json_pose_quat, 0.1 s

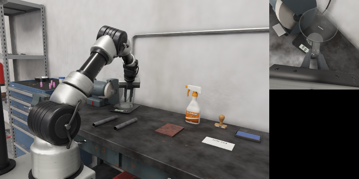R 679 255 99, 35 34 -88, 70 -72 0, 22. Camera -264 -502 397, 79 59 -19, 60 -80 3
{"arm": {"position": [0.679, 0.255, 0.099], "rotation": [0.093, -0.897, -0.364, -0.231], "gripper": 0.022}}

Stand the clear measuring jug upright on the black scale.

{"arm": {"position": [0.682, 0.262, 0.098], "rotation": [0.094, -0.897, -0.363, -0.234], "gripper": 0.000}}
